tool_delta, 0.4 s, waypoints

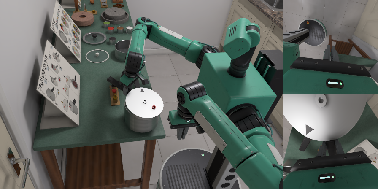R -22 859 961, -13 99 10, -56 1 -83, 30. L 190 732 582, 1 100 0, -98 1 -18, 5. Camera 1874, 4 68 74, 100 -6 0

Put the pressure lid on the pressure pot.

R488501508500504499470 L500500500500500500503
